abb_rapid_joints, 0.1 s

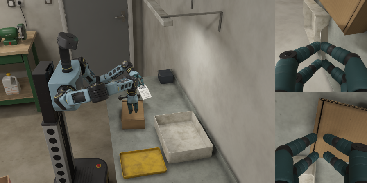R joints 120 29 -120 99 -65 73 136, 467 -103 144, 0 0 -100, -24 97 0, 9, tips 19 -14 130, 19 11 128, -19 11 129, -19 -12 129. L joints 14 25 6 112 -101 79 137, 523 171 171, 46 -80 -38, -18 33 -93, 0, tips 19 5 130, 19 -6 130, -19 -4 131, -19 7 130. Torso joints 700. Base. Camera 522 -1576 1222, -1 85 -53, 100 0 -2
T_ROB_R: MoveAbsJ [120.2,28.7,-119.8,99.4,-65.5,73.2,136.0], vmax, fine, tool0;
T_ROB_R: g_MoveTo 8.7;
T_ROB_R: Set_thumb [18.6,-13.6,130.3];
T_ROB_R: Set_index [18.6,11.3,128.3];
T_ROB_R: Set_middle [-18.6,11.2,128.7];
T_ROB_R: Set_ring [-18.6,-11.7,128.9];
T_ROB_L: MoveAbsJ [14.2,24.6,6.4,111.7,-100.9,78.7,136.6], vmax, fine, tool0;
T_ROB_L: g_MoveTo 0.0;
T_ROB_L: Set_thumb [18.5,5.1,130.1];
T_ROB_L: Set_index [18.6,-6.4,130.3];
T_ROB_L: Set_middle [-18.6,-4.3,130.9];
T_ROB_L: Set_ring [-18.6,7.1,130.1];
Set_torso [699.7];
Set_base [0.0,0.0,0.0];

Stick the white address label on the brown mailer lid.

T_ROB_R: MoveAbsJ [120.1,28.7,-119.9,99.5,-65.6,73.0,136.1], vmax, fine, tool0;
T_ROB_R: g_MoveTo 0.0;
T_ROB_R: Set_thumb [18.5,8.9,117.1];
T_ROB_R: Set_index [18.6,-18.3,108.0];
T_ROB_R: Set_middle [-18.6,-18.9,107.5];
T_ROB_R: Set_ring [-18.6,18.4,107.7];
T_ROB_L: MoveAbsJ [19.5,20.7,-2.5,108.9,-97.2,84.0,132.0], vmax, fine, tool0;
T_ROB_L: Set_thumb [18.5,-3.6,126.0];
T_ROB_L: Set_index [18.6,7.1,123.5];
T_ROB_L: Set_middle [-18.6,11.2,122.2];
T_ROB_L: Set_ring [-18.6,-6.9,123.3];
Set_torso [700.7];
Set_base [0.0,0.2,0.0];
